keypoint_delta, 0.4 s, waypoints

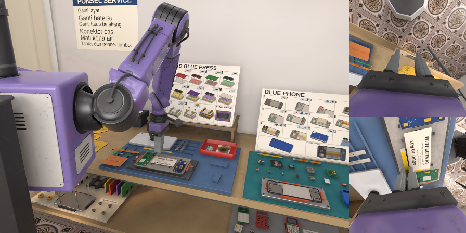R -60 461 953, -1 100 0, -32 0 -95, 9. L -452 386 852, 0 100 0, -100 0 2, 40. Camera 527, 0 32 95, 100 -1 0

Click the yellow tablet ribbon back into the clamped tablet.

R533515476499501490505500507 L500500500500500500500500500
